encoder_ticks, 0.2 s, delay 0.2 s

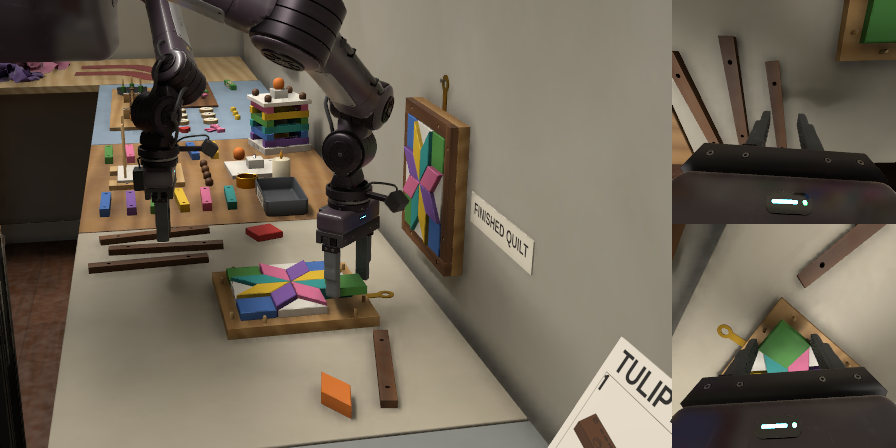R joints 69 18 -107 74 -62 -14 10, 460 -76 63, 0 0 -100, -70 -71 0, 76. L joints 55 58 -118 125 -45 -46 -44, 193 198 69, 1 0 -100, -11 -99 0, 38. Torso joints 892. Base. Camera 151 -1359 600, 21 92 -32, 98 -22 1
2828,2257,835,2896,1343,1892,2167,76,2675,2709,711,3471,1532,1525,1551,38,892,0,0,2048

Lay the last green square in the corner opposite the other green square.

2828,2256,835,2894,1343,1892,2166,71,2628,2748,689,3468,1634,1501,1559,38,892,0,0,2048
